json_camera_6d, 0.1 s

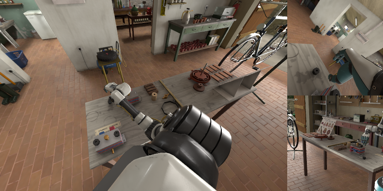R -261 -17 779, -25 38 89, -78 -62 4, 52, tips 15 13 124, 24 80 125, 6 80 125, -10 40 66, -21 39 59. Base. Head -50 49. Camera 729, 0 -66 -75
{"arm": {"position": [-0.261, -0.017, 0.779], "rotation": [-0.568, 0.689, -0.449, -0.784, -0.620, 0.041], "gripper": 0.052, "thumb": [0.015, 0.013, 0.124], "index": [0.024, 0.080, 0.125], "middle": [0.006, 0.080, 0.125], "ring": [-0.010, 0.040, 0.066], "little": [-0.021, 0.039, 0.059]}, "base": [0.000, 0.000, 0.000], "head": [-0.877, 0.850]}

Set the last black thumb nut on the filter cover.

{"arm": {"position": [-0.286, 0.000, 0.809], "rotation": [-0.769, 0.478, -0.423, -0.596, -0.776, 0.207], "gripper": 0.052, "thumb": [0.015, 0.013, 0.124], "index": [0.024, 0.080, 0.125], "middle": [0.006, 0.081, 0.125], "ring": [-0.010, 0.041, 0.066], "little": [-0.021, 0.040, 0.060]}, "base": [0.000, 0.000, 0.000], "head": [-0.876, 0.850]}
